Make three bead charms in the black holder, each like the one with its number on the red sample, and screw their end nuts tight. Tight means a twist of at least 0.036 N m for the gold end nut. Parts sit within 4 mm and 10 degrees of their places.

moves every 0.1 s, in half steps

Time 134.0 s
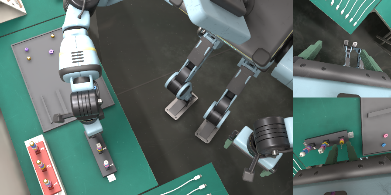C568 R467807349500600500457500590026e461740424 L579767313501600500422500563110e654704327

R475460558500492500500
R464500586500488500500
R460520597500484500500e460504595
R460520597500480500500e468502597
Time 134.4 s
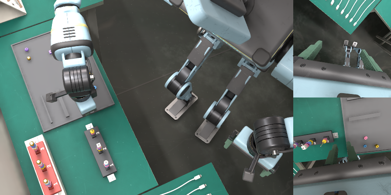C568 R460804365500600500449500586026e453738441 L579767313501600500422500563110e654704327

R460518597500478500500e474506597
R460520597502478499500
R459520599502478499500
R460520597500476500500
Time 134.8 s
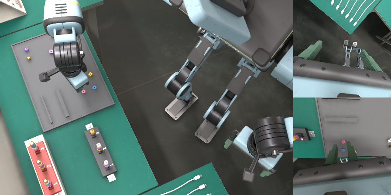C568 R451808387500600500435500576026e449741463 L579767313500600500422500563110e654704327

R460520597500476500500
R460520597502478500500
R460520597502480500500e511520589
R462522596502480500500e517522591
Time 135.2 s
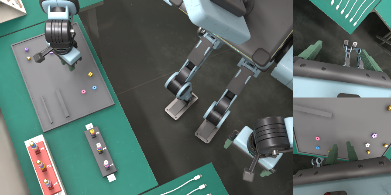C568 R442812409500600500423500564026e449746484 L579767313500600500422500563110e654704327

R463526592500482500500e521526583
R464530586500486500500
R474528566502492500500
R483526543502496500500
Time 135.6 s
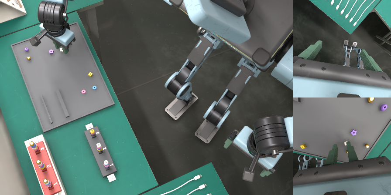C568 R435818427500600500416500555026e454752500 L579767313500600500422500563110e654704327

R491516518
R497506505
hold
hold
